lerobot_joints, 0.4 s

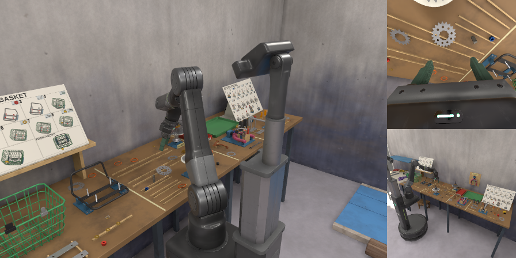R joints 26 31 80 18 63 -64, 528 -229 171, 24 19 -95, -51 86 5, 79. Torso joints 445. Base. Camera -478 690 812, 61 -70 -38, -76 -65 -1
{"j1.pos": 26.1, "j2.pos": 31.3, "j3.pos": 79.6, "j4.pos": 18.3, "j5.pos": 62.6, "j6.pos": -64.2, "grip.pos": 72, "t1.pos": 444.9, "forward.pos": 0.0, "left.pos": 0.0, "turn_left.pos": 0.0}

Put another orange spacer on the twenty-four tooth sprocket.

{"j1.pos": 17.8, "j2.pos": 41.8, "j3.pos": 67.9, "j4.pos": 24.3, "j5.pos": 67.8, "j6.pos": -76.4, "grip.pos": 47, "t1.pos": 444.8, "forward.pos": 0.0, "left.pos": 0.2, "turn_left.pos": 0.0}
